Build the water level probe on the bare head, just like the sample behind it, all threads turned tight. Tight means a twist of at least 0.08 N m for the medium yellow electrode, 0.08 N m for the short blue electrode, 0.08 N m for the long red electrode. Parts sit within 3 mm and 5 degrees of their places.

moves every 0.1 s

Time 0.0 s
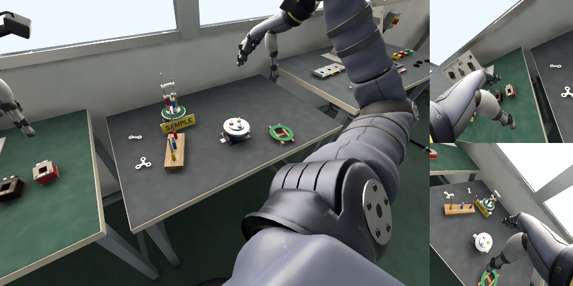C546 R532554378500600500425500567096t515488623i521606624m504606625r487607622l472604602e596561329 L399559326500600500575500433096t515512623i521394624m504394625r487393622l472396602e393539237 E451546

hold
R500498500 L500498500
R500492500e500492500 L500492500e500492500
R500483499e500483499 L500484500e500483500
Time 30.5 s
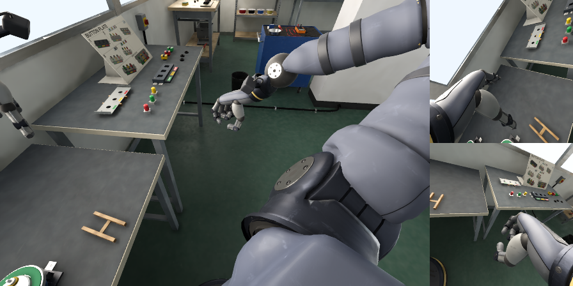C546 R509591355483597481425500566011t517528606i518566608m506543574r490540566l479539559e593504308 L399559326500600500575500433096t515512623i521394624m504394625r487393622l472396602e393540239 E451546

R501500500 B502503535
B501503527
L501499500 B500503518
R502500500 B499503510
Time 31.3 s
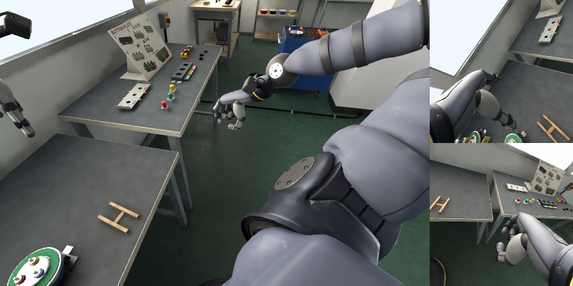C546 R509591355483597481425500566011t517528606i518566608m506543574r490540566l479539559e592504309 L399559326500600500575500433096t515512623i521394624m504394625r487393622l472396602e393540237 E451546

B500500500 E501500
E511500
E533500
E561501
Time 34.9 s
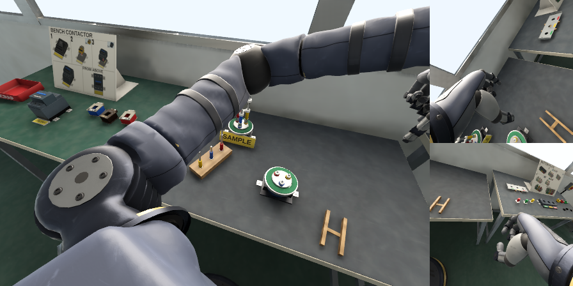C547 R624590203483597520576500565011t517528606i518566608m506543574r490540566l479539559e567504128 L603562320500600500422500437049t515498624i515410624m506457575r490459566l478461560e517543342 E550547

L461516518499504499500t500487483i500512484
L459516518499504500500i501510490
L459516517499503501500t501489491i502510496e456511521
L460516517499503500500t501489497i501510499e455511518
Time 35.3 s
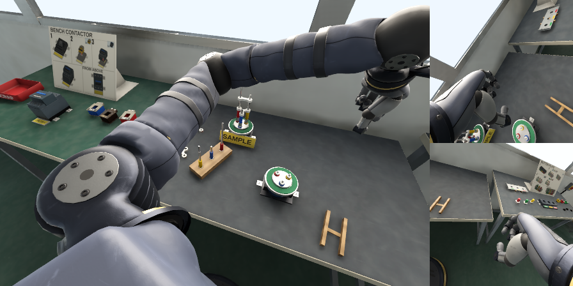C547 R624590203483597520576500565011t517528606i518566608m506543574r490540566l479539559e567504128 L585569327501600499419500442027t516484608i517426608m506457575r490459566l478461560e499550352 E550547

L460516517499503500500t501490499i500505500
L459516518500503500500t501492499i500505500
L459516518499504500500t500500499i501504499m500500499r500500499
L460516518499504500500t500504500i501502500r501500500
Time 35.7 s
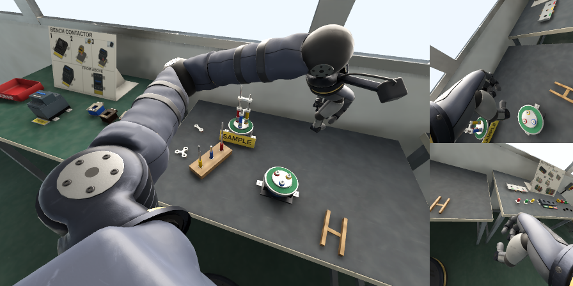C547 R624590203483597520576500565011t517528606i518566608m506543574r490540566l479539559e567504128 L567576335502600498416501446013t517473606i517434608m506457574r490459566l478461560e477556358 E550547

L460516518499503500500t501500500i500501500
L459516518499503501500t501497500
L459516518500504501500m500500501
L460516517499504500500t500495498i501506498m500500499r499500499l501500499
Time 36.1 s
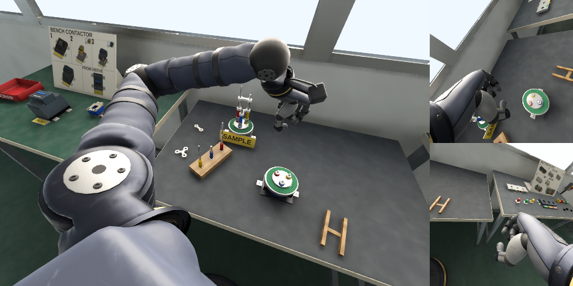C547 R624590203483597520576500565011t517528606i518566608m506543574r490540566l479539559e567504128 L549584343502600497413500451012t518473606i517435608m506457574r491459566l478461559e453559356 E550547

L460516517499503500500t500499500i500499500m500500501r499500500l501500500
L460516518499503500500i500499500
L460516518499504500500
L459516518499504499500
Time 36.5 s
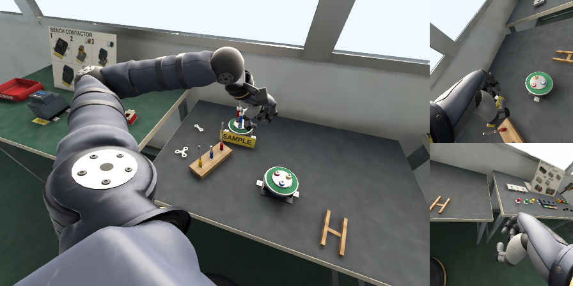C547 R624590203483597520576500565011t517528606i518566608m506543574r490540566l479539559e567504128 L531591351502600495411500455011t518472606i518435607m506457575r490459566l479461559e429556348 E550547

L459516517500503499500
L460516517500503500500
L460516518499503500500
L461516518499503500500e474485474
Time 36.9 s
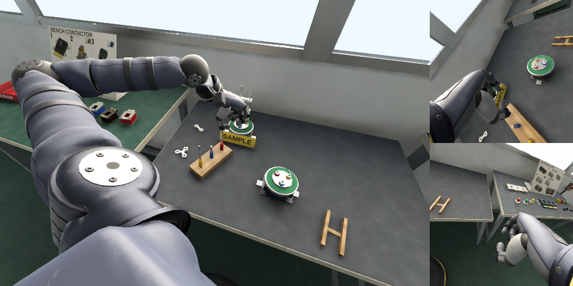C547 R624590203483597520576500565011t517528606i518566608m506543574r490540566l479539559e567504128 L513598359503600495408500460011t518472606i518435607m506457575r490459566l479461559e412547335 E550547

L462515517499503500500
L468512514499503500500
L478509509
L488505505500501500500
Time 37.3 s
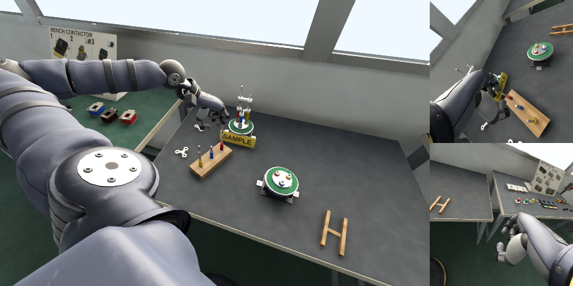C547 R624590203483597520576500565011t517528606i518566608m506543574r490540566l479539559e567504128 L500604365503600493407500463011t518472606i518435607m506457575r490459566l479461559e405543327 E550547

L495502503
hold
hold
L501506500
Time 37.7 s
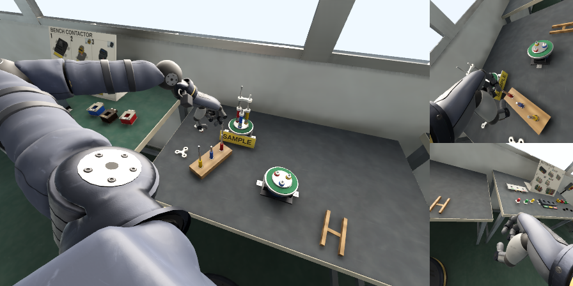C547 R624590203483597520576500565011t517528606i518566608m506543574r490540566l479539559e567504128 L498604366503600493407500464011t518472606i518435607m506457575r490459566l479461559e404542327 E550547

L501513499
L500522499
L500530500
L500535500
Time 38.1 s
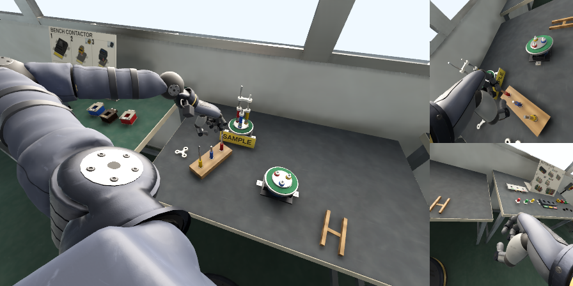C547 R624590203483597520576500565011t517528606i518566608m506543574r490540566l479539559e567503128 L499614366503600493407500464011t518472606i518435607m506457575r490459566l479461559e406543329 E550547

L500537500
L500537500
L500535500
L500530500
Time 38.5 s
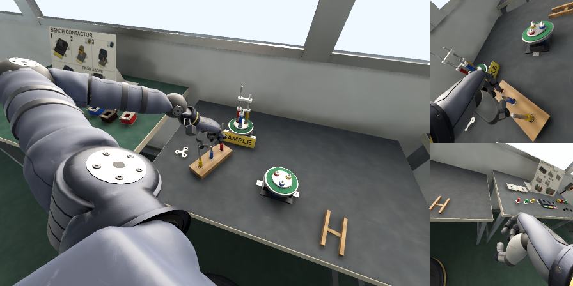C547 R624590203483597520576500565011t517528606i518566608m506543574r490540566l479539559e567503128 L499630366503600493407500464011t518472606i518435607m506457575r490459566l479461559e409546333 E550547

L500524499
L499516500
L500510500
L500506500
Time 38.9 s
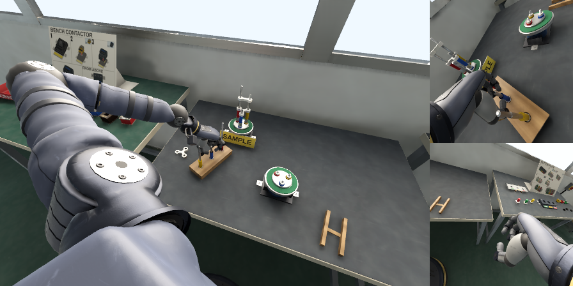C547 R624590203483597520576500565011t517528606i518566608m506543574r490540566l479539559e567503128 L499638365503600493407500464011t518472606i518435607m506457575r490459566l479461559e412548336 E550547

L500504500
hold
hold
hold
Lt500495500i501505500
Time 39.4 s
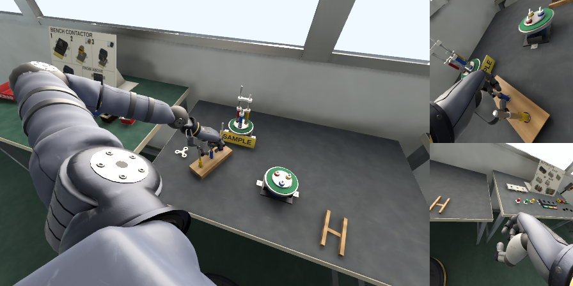C547 R624590203483597520576500565011t517528606i518566608m506543574r490540566l479539559e567503128 L499639366503600493407500464011t518472606i518435607m506457575r490459566l479461559e412548336 E550547

hold
Li500505500
Lt500498500i500505500
Li500505500
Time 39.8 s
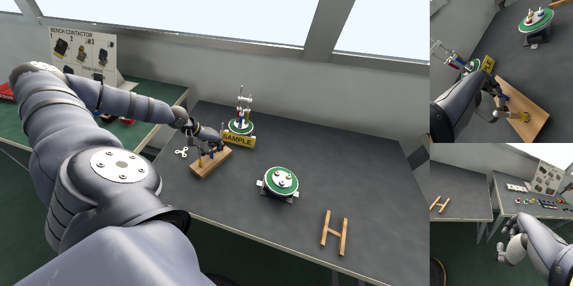C547 R624590203483597520576500565011t517528606i518566608m506543574r490540566l479539559e567503128 L499639366503600493407500464003t518467607i518441608m506457575r490459566l479461559e412548336 E550547

Lt500501499i500502499m500500499
Lt501493496i502507496m500500497r500500498l500500498
Lt501486492i502511492r500500497l500500497
Lt502485492i503513492m500500497l501500497
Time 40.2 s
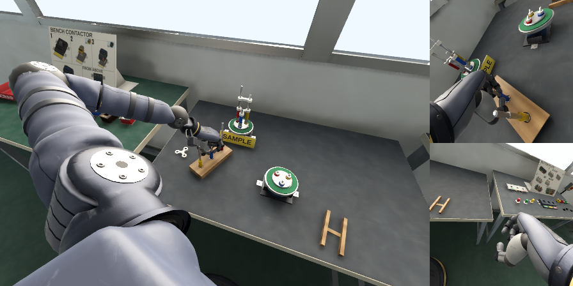C547 R624590203483597520576500565011t517528606i518566608m506543574r490540566l479539559e567503128 L499639366503600493407500464002t518466606i518442607m506457572r490460564l479461557e412548336 E550547

Lt501483491i503515491m500500497r500500497l501499497
L500499500m500500497r500500497
L500497500t502484491m500500497l500500498
L500492500i503516490m500500497r500500497l500500498
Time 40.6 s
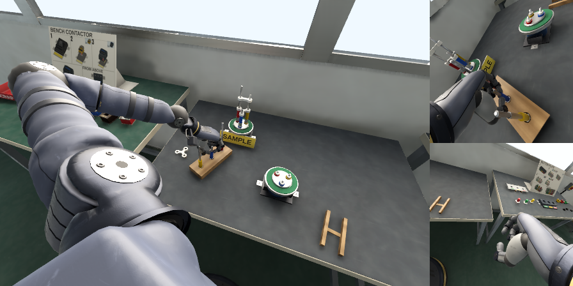C547 R624590203483597520576500565011t517528606i518566608m506543574r490540566l479539559e567503128 L498638366503600493407500464002t517466606i519442608m506457568r490460561l479460555e412548336 E550547

L500485499
L500478500m500500497r500499497l500499498
L499471500
L500467500
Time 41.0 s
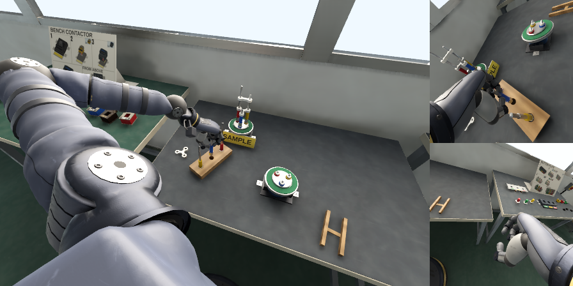C547 R624590203483597520576500565011t517528606i518566608m506543574r490540566l479539559e567503128 L498627366503600494407500464002t518466606i518442608m506457565r490459558l478460552e409545333 E550547

L500465500m500499498r500499498l500499499e492496490
L502465498e493498491
L506467496500501500500
L513472492500502500500m500499499r500498499l500499499
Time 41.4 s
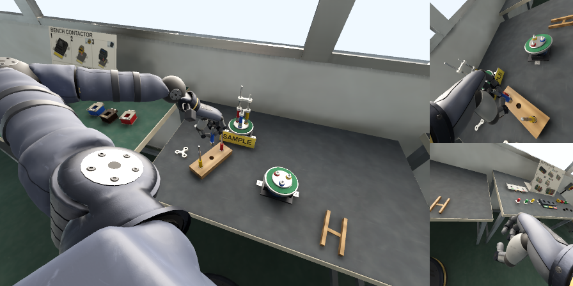C547 R624590203483597520576500565011t517528606i518566608m506543574r490540566l479539559e567503128 L500612364503600494407500464002t518466606i518442608m506456563r490458556l478459551e406543329 E550547

L524476486500503500500
L531480481500503500500
L535483478500503499500
L537485477500504499500
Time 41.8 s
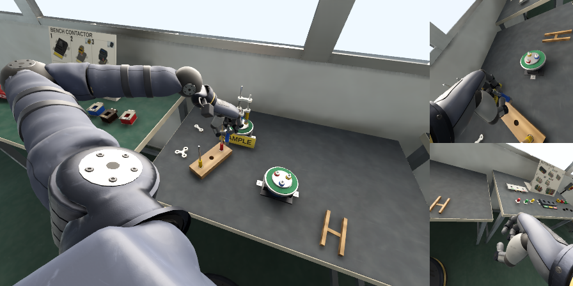C547 R624590203483597520576500565011t517528606i518566608m506543574r490540566l479539559e567503128 L514604355503600494405501469003t518466606i518442608m506455563r490457555l478458551e410547334 E550547

L537485477500504499500
L537489477500504499500
L537495477500504500500
L537502477500503500500
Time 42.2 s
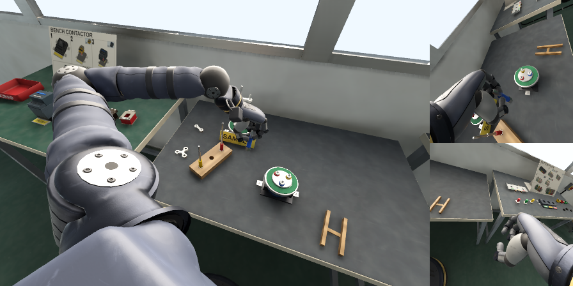C547 R624590203484597520576500565011t517528606i518566608m506543574r490540566l479539559e567503128 L531600345503600494403501475003t518466606i518442608m506455563r490456555l478458551e423554345 E550547

L537510478500503499500
L536515477500504499500e539517517
L536516477500504499500e540516515
L535516478501504499500
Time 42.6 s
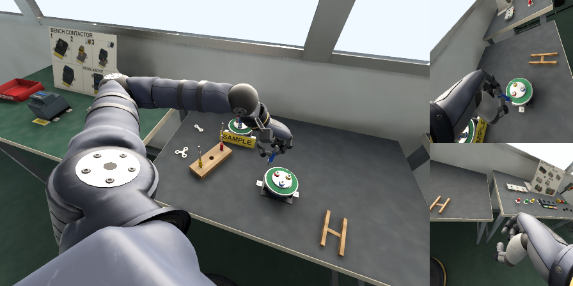C547 R624590203483597519576500565011t517528606i518566608m506543574r490540566l479539559e567503128 L547607335503600494402502481003t518466606i518442608m506455563r490456555l478458551e441562353 E550547

L533517479501503499500
L526517483500502499500
L517517489500502499500
L508514495
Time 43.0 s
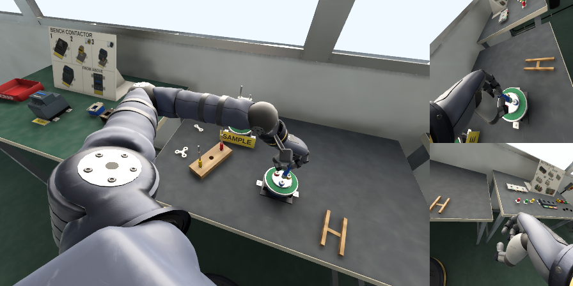C547 R624590203483597520576500565011t517528606i518566608m506543574r490540566l479539559e567503128 L557614329504600494401503484003t518466606i518442608m506455563r490456555l478458551e454570355 E550547

L502509498
L500505499
L500502500
hold
hold
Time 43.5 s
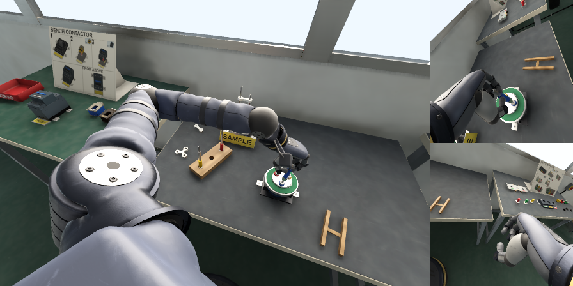C547 R624590203483597520576500565011t517528606i518566608m506543574r490540566l479539559e567503128 L557616328504600494401503484003t518466606i518442608m506455563r490456555l478458551e455571355 E550547

hold
L499500500
L499501500
L499502500501500499500
L499503500
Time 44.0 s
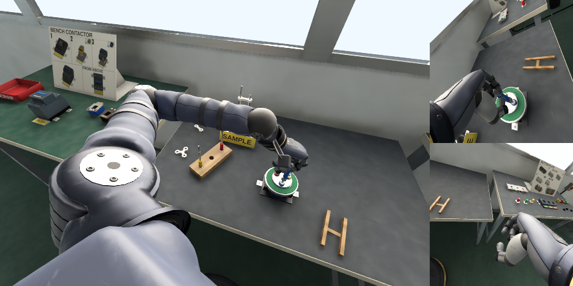C547 R624590203483597520576500565011t517528606i518566608m506543574r490540566l479539559e567503128 L557617328505600495401504484003t518466606i518442608m506455563r490456555l478458551e454572355 E550547

L499503499500500499500
L499503500
L500503500
L500503500
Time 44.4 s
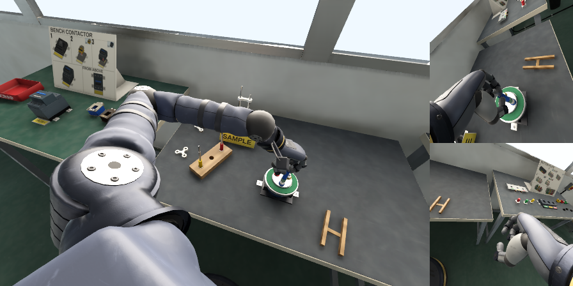C547 R624590203483597520576500565011t517528606i518566608m506543574r490540566l479539559e567503128 L557618328506600495401505484003t518466606i518442608m506455563r490456555l478458551e454572354 E550547

L500503499
L500503500
L500503500
L500502500
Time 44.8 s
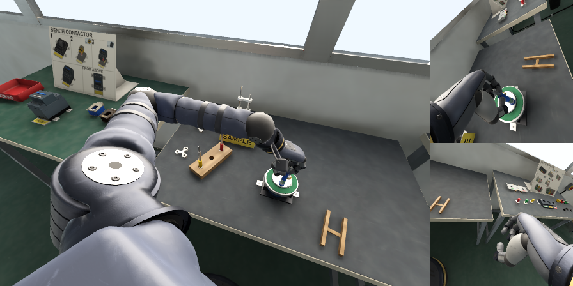C547 R624590203483597520576500565011t517528606i518566608m506543574r490540566l479539559e567503128 L557620328506600495401505484002t518466606i518442608m506455563r490456555l478458551e454573354 E550547

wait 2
Lt501492496i502509495
Lt500500501i500501500
Lt500502500i500499500
Lt500503500i500497500
Lt500504500i499496500
Lt500505500i499493500m500501503r500501502l500501501
Lt499503500i499495500m500501507r500504504l501503503
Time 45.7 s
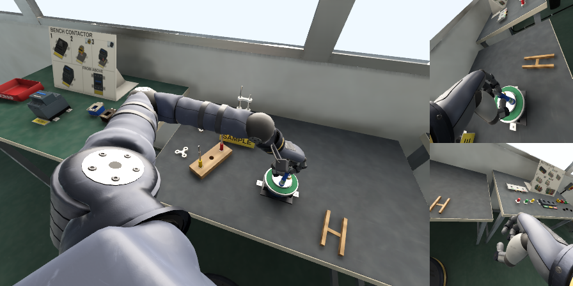C547 R624590203483597520576500565011t517528606i518566608m506543574r490540566l479539559e567503128 L557620328506600495401505484010t518471606i518437608m506455563r490457556l478458551e454573354 E550547

Lm500502507r500501505l500502504
Lm500501507r500501503l501502506e501492502
Lm500500505r500500506e502484504
Ll501500504e503482504
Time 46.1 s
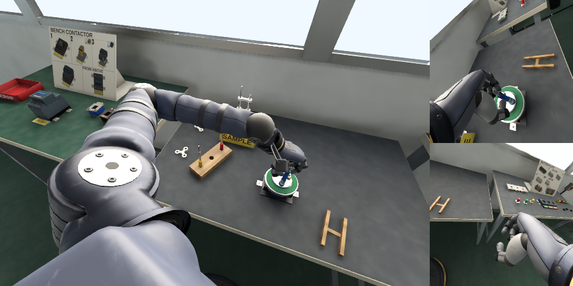C547 R624590203484597520576500565011t517528606i518566608m506543574r490540566l479539559e567503128 L557620328506600495401505484012t517472606i517434608m506457572r490459561l478461557e454569355 E550547

Lr500501504e503481504
Lm500500501l500500502e504479504
Lr500500501e503478504
Le504479503
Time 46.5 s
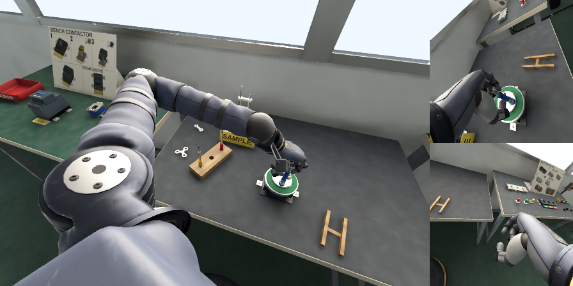C547 R624590203483597520576500565011t517528606i518566608m506543574r490540566l479539559e567503128 L557620328506600495401505484012t517472606i517434608m506457574r490460565l479461559e456560357 E550547

Le506480502
Le506480502
Re501501500 Le507479501
Le506478501
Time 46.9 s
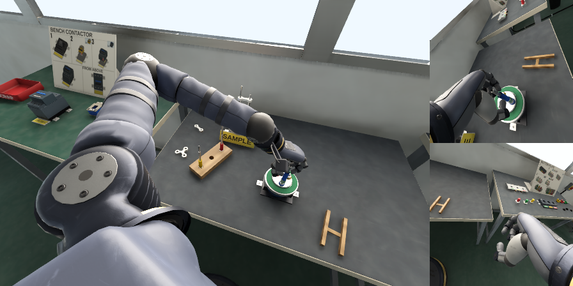C547 R624590203483597520576500565011t517528606i518566608m506543574r490540566l479539559e567503128 L557620328506600495401505484012t517472606i517434608m506457574r490460566l478461560e458551358 E550547

L500497500501500501500
L500494500
L500490499502500502500
L500486500503500504500e508487499
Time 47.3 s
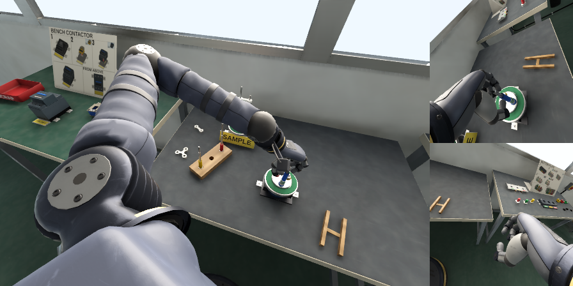C547 R624591203483597520576500565011t517528606i518566608m506543574r490540566l479539559e568504128 L557618328504600497401504484012t517472606i517434608m506457574r490460566l478461560e460547358 E550547

L501487500503500504500
L501491500502499503500
L500495500501484501500
L498498500500465501500
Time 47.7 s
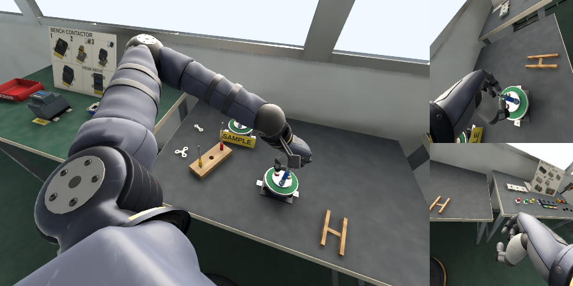C547 R624590203483597520576500565011t517528606i518566608m506543574r490540566l479539559e567504128 L557613329500600500403500474012t517472606i517434608m506457574r490460566l478461560e463543358 E550547

L498500500500455500500
L500500500501452500500
L500500499500451500500
L500500499500451500500e552504492
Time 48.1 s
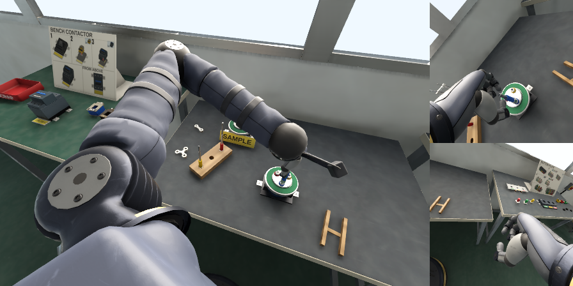C547 R624590203483597520576500565011t517528606i518566608m506543574r490540566l479539559e567504128 L556613329500600499444500417012t517472606i517434608m506457574r490460566l478461560e479546357 E550547

L499501499501451501500
L499501498500451501500e548494486
L499501497500451501500e545475482
L500499498501451501500e543465477
